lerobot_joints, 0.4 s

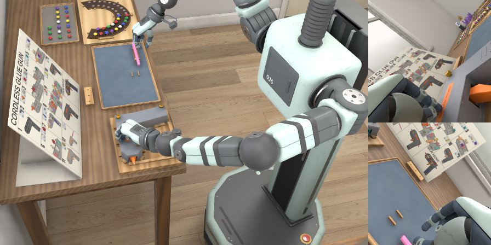R joints 161 27 -54 122 -28 0 -43, 370 -478 108, -1 1 -100, 99 -14 -1, 5, tips 13 25 103, 14 49 104, 5 37 62, -8 34 55. L joints 96 11 53 81 -11 5 -77, 568 -131 62, 25 -45 -86, -40 76 -51, 0, tips 10 -40 102, 17 -39 105, 3 -43 106, -11 -42 102. Torso joints 665. Base. Camera 834 740 1096, -32 -60 -73, -90 43 4
{"right_j1.pos": 160.7, "right_j2.pos": 26.6, "right_j3.pos": -54.0, "right_j4.pos": 122.0, "right_j5.pos": -28.3, "right_j6.pos": -0.1, "right_j7.pos": -43.2, "right_grip.pos": 7, "right_thumb_x.pos": 13.2, "right_thumb_y.pos": 24.6, "right_thumb_z.pos": 103.2, "right_index_x.pos": 13.7, "right_index_y.pos": 48.6, "right_index_z.pos": 103.6, "right_middle_x.pos": 5.4, "right_middle_y.pos": 36.6, "right_middle_z.pos": 61.6, "right_ring_x.pos": -8.3, "right_ring_y.pos": 33.8, "right_ring_z.pos": 54.6, "left_j1.pos": 96.1, "left_j2.pos": 10.9, "left_j3.pos": 53.1, "left_j4.pos": 81.4, "left_j5.pos": -11.1, "left_j6.pos": 5.1, "left_j7.pos": -76.6, "left_grip.pos": 0, "left_thumb_x.pos": 10.0, "left_thumb_y.pos": -40.4, "left_thumb_z.pos": 102.0, "left_index_x.pos": 17.3, "left_index_y.pos": -39.2, "left_index_z.pos": 104.5, "left_middle_x.pos": 2.5, "left_middle_y.pos": -43.2, "left_middle_z.pos": 105.7, "left_ring_x.pos": -10.5, "left_ring_y.pos": -41.8, "left_ring_z.pos": 101.7, "t1.pos": 664.7, "forward.pos": 0.0, "left.pos": 0.0, "turn_left.pos": 0.0}

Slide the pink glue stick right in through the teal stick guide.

{"right_j1.pos": 152.7, "right_j2.pos": 35.9, "right_j3.pos": -61.0, "right_j4.pos": 104.9, "right_j5.pos": -37.3, "right_j6.pos": -5.6, "right_j7.pos": -40.9, "right_grip.pos": 12, "right_thumb_x.pos": 13.0, "right_thumb_y.pos": 23.4, "right_thumb_z.pos": 104.9, "right_index_x.pos": 12.5, "right_index_y.pos": 56.0, "right_index_z.pos": 105.6, "right_middle_x.pos": 4.9, "right_middle_y.pos": 36.7, "right_middle_z.pos": 63.1, "right_ring_x.pos": -8.3, "right_ring_y.pos": 33.8, "right_ring_z.pos": 56.4, "left_j1.pos": 95.0, "left_j2.pos": 10.3, "left_j3.pos": 52.7, "left_j4.pos": 80.2, "left_j5.pos": -10.7, "left_j6.pos": 4.5, "left_j7.pos": -76.5, "left_grip.pos": 0, "left_thumb_x.pos": 12.8, "left_thumb_y.pos": -41.1, "left_thumb_z.pos": 101.7, "left_index_x.pos": 17.2, "left_index_y.pos": -35.3, "left_index_z.pos": 102.6, "left_middle_x.pos": 3.0, "left_middle_y.pos": -38.7, "left_middle_z.pos": 104.3, "left_ring_x.pos": -10.5, "left_ring_y.pos": -41.8, "left_ring_z.pos": 101.7, "t1.pos": 664.9, "forward.pos": 0.0, "left.pos": 0.0, "turn_left.pos": 0.0}
